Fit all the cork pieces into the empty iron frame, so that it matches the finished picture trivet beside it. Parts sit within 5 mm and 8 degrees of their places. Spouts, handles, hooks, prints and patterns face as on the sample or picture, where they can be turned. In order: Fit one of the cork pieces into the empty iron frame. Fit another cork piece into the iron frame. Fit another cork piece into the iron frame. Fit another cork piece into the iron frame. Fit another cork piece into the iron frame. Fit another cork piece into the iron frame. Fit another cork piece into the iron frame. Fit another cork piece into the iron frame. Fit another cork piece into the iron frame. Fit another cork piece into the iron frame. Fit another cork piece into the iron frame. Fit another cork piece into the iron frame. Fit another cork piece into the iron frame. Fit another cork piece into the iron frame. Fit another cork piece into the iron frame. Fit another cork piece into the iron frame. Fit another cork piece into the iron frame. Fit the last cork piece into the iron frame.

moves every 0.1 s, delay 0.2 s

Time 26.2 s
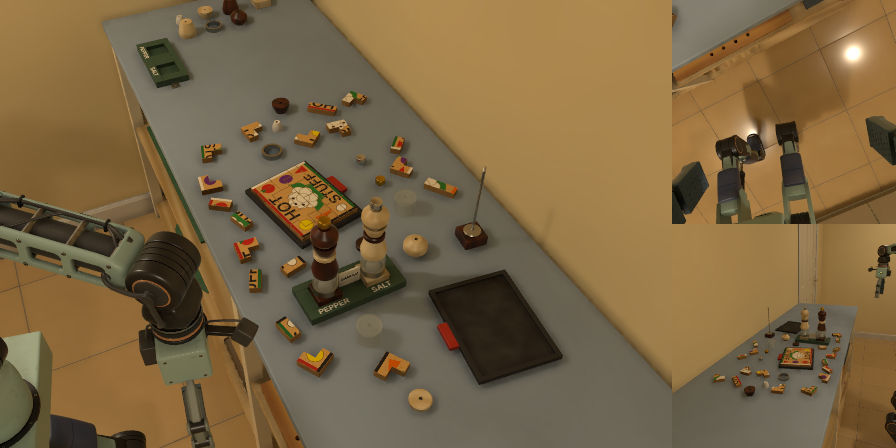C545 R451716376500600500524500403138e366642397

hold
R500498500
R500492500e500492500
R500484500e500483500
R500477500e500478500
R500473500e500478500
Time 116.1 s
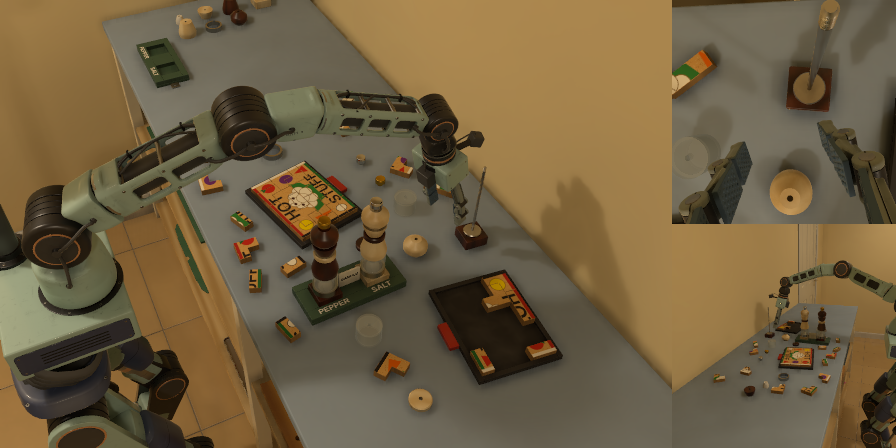C545 R555755518519596520567502426067e461667475

R483507552502489498500
R486508552502489498500
R487508552502489498500
R486510552502490498500
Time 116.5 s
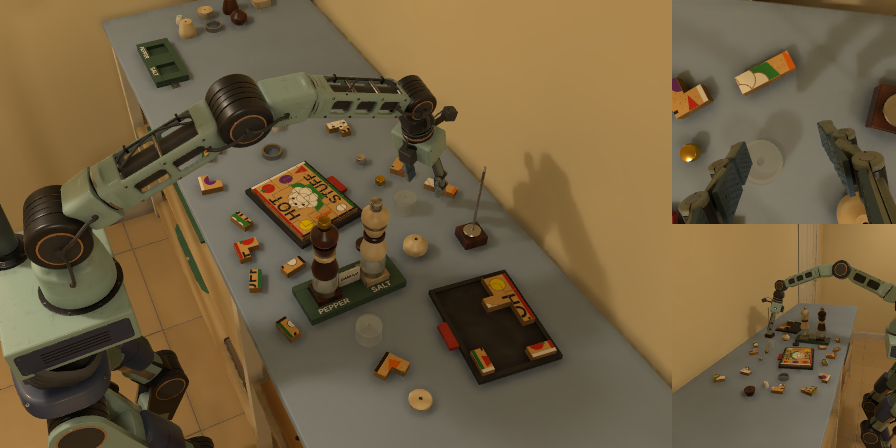C545 R547757541518595525579501438067e459670483

R487509548502491498500
R489507540502492498500
R492506530501494498500
R494504521501496499500
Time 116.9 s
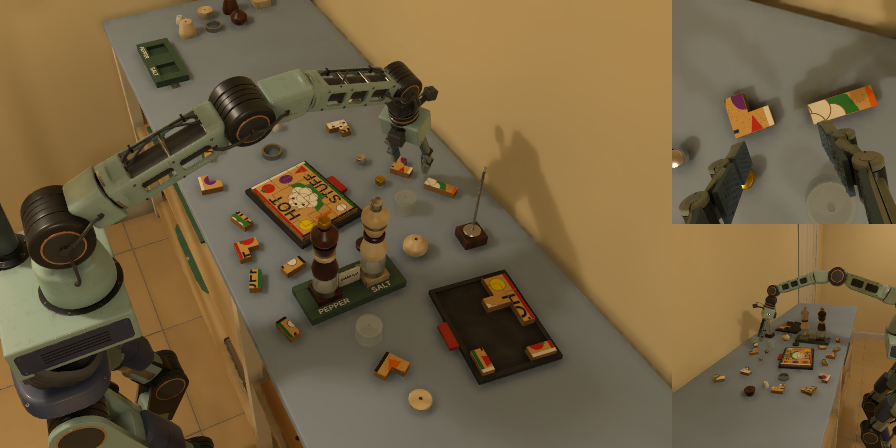C545 R542761562517594530587500450067e458679493

R496503514501497500500
R499501506
hold
hold
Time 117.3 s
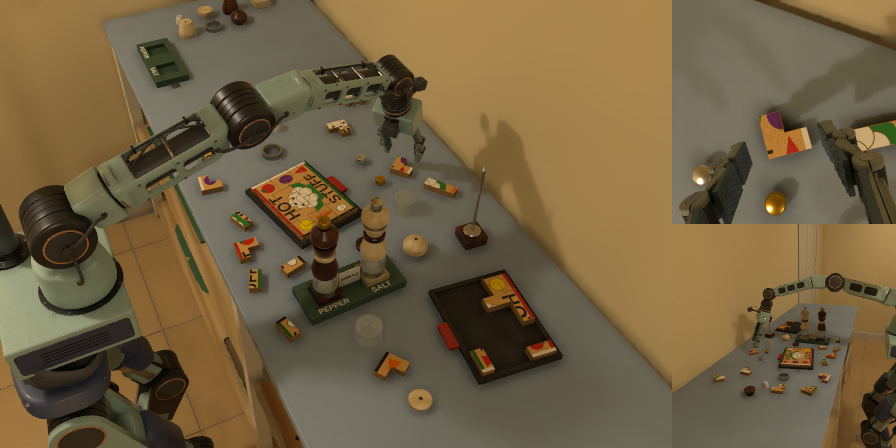C545 R539763570516594532590500456067e458684497

hold
hold
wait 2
R501507499
R501514499
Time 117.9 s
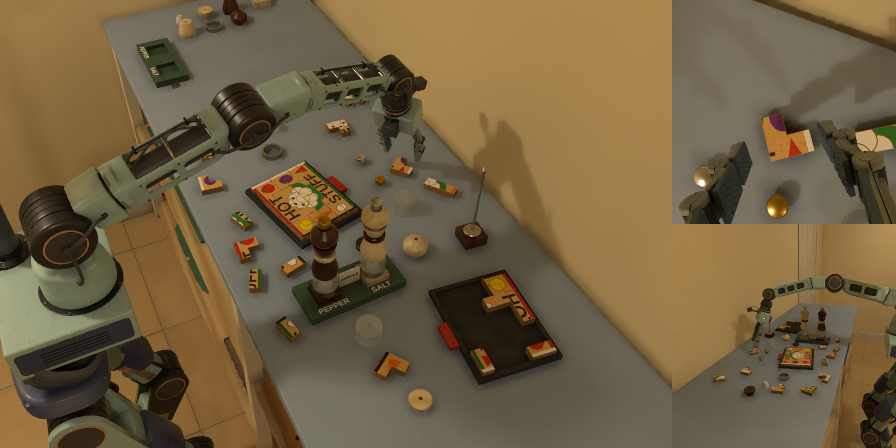C545 R539763570516593532590500456067e458683497

R501521500
R500522500
R500520500
R500513500
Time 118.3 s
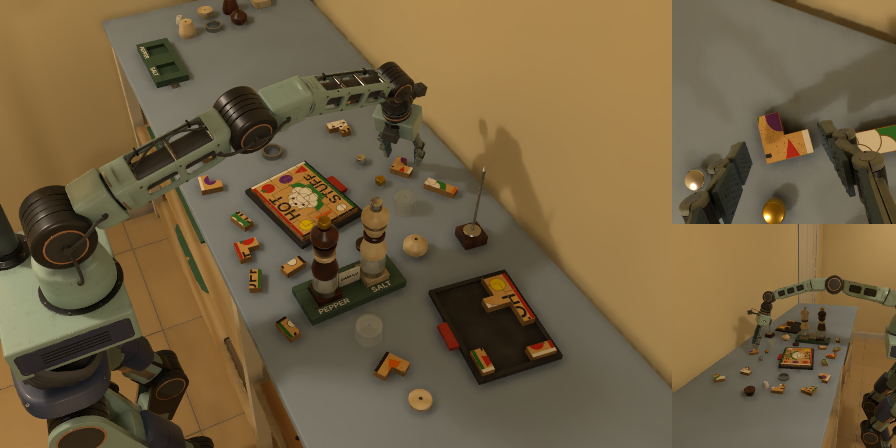C545 R540769570516593532590500456067e459687497

R500506500
hold
hold
R500500500500500500479
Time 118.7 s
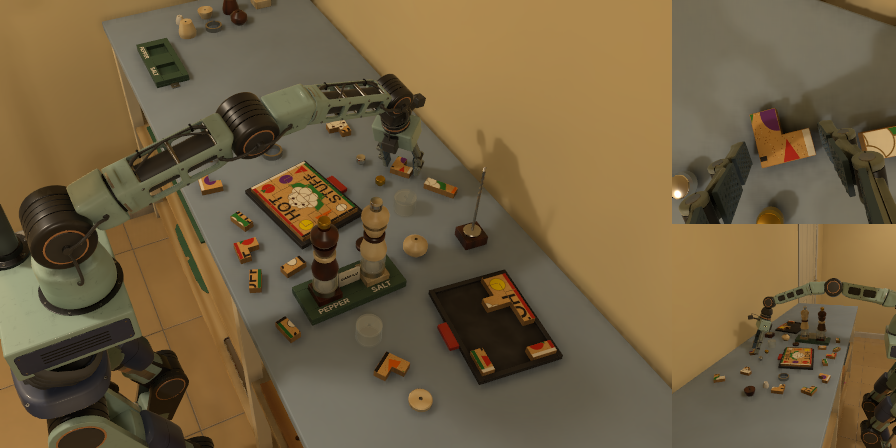C545 R540774570516593532590500456067e459689497

hold
hold
hold
hold
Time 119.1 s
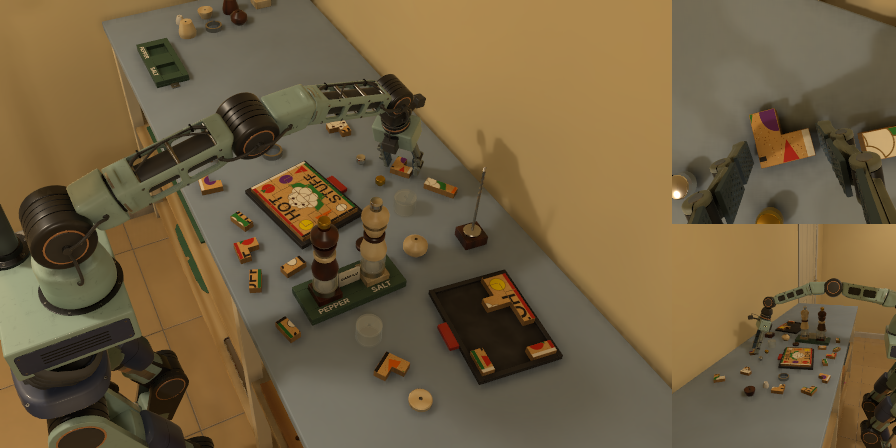C545 R540774570516593532590500456053e459689497

hold
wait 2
R500493499
R501485496
R504477485500502501500
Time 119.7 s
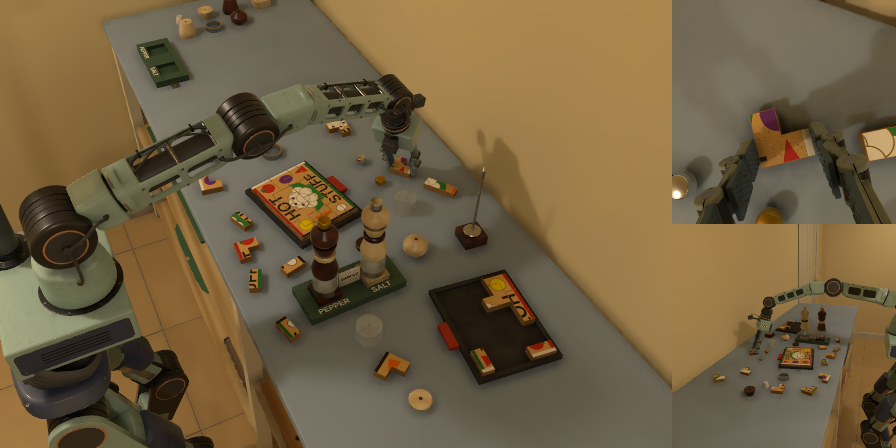C545 R540773570516593532590500456051e459688497

R506472473501504501500
R509470463500507502500
R510470457499509503500
R512475454499509503500
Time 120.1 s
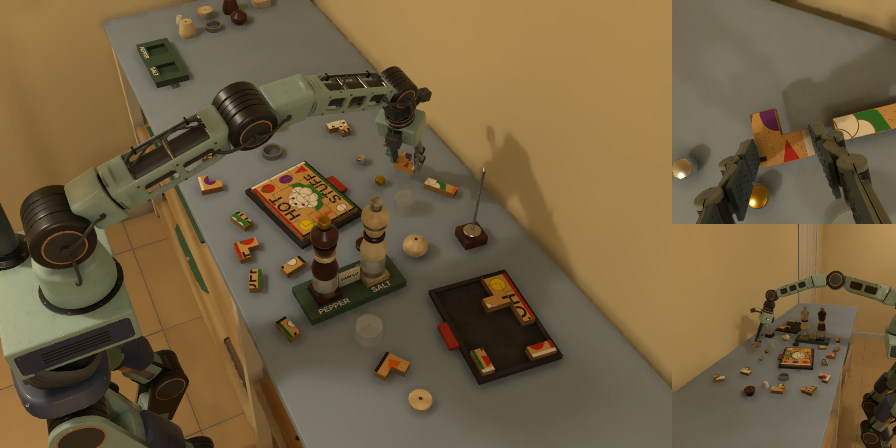C545 R542762560517593532587501450051e459676490

R513479451499508502500
R513483450498508502500
R513486450497507502500
R514489449498507502500
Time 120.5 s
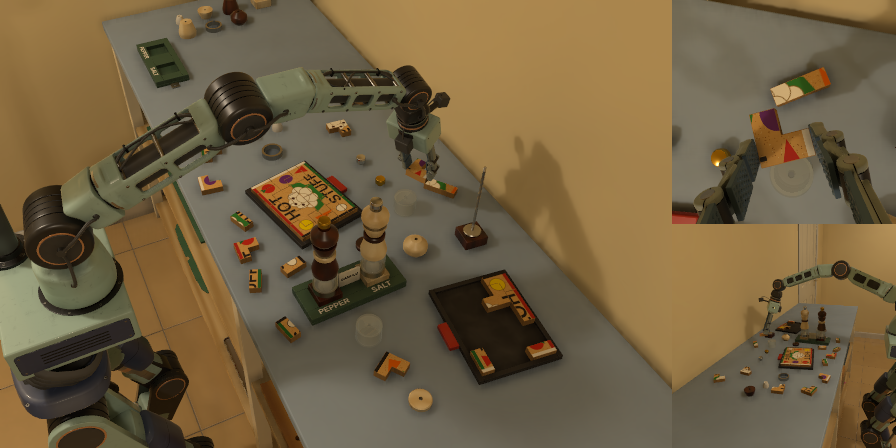C545 R547752539518594528579503439051e459666479

R514492448498508501500
R513495448498508501500
R513496448498508501500
R514498447499508500500
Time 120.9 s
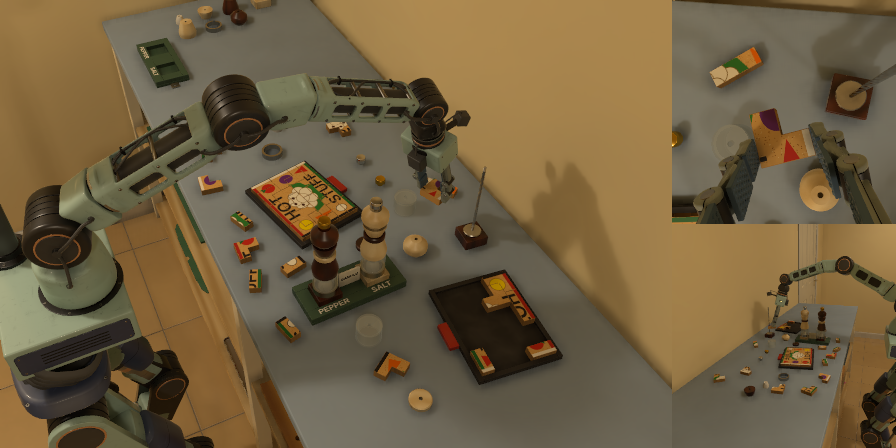C545 R553748516519595523572503431051e460662470

R514501447499508500500
R513502448499508500500
R513504448499509499500
R513506447499509498500
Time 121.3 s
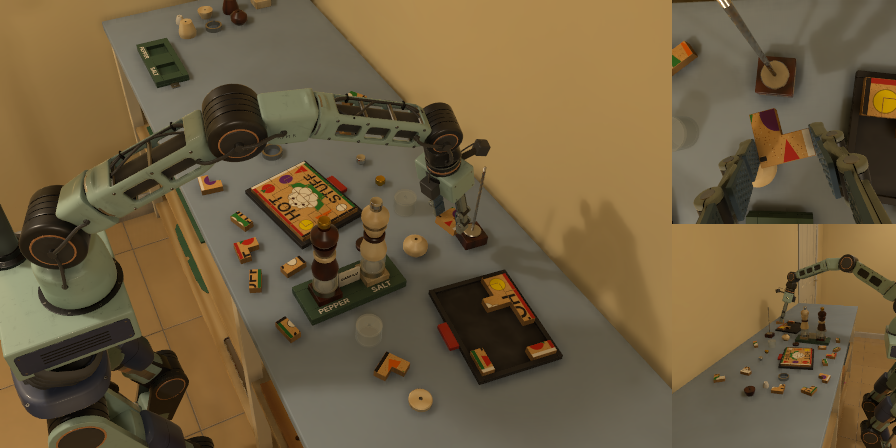C545 R559748494521596520563502422051e460661461

R514508449500509498500
R513511450500509498500
R513513449500509498500
R512515449500509498500
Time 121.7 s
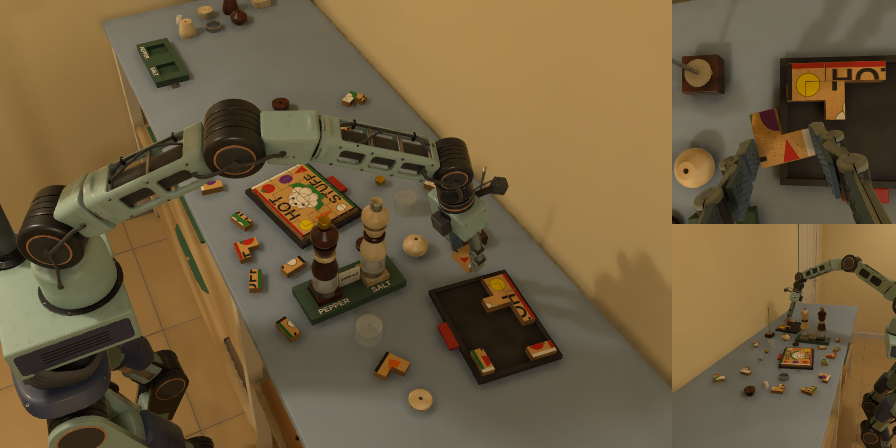C545 R564752471526595516552500415051e462662452

R513517450500509497500
R513518452500508497500
R512519454500508498500
R510517461501507498500
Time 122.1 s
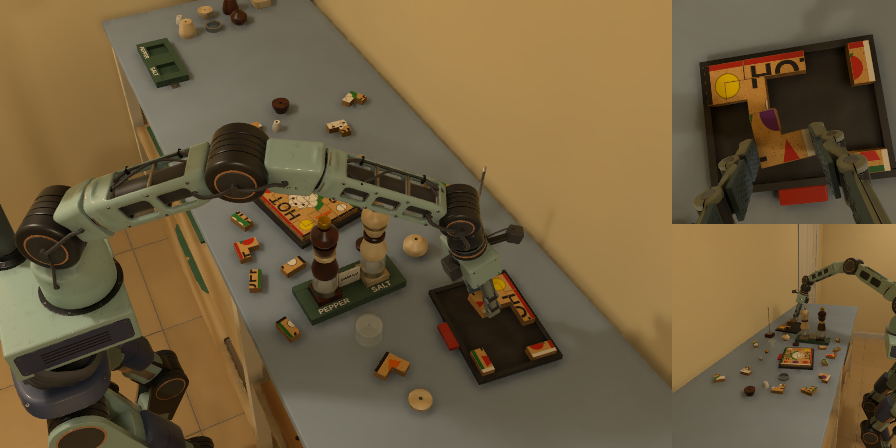C545 R570759449531594513540499409051e464667443

R508513471501505498500
R505509479500503499500
R503507487500502500500
R502504493
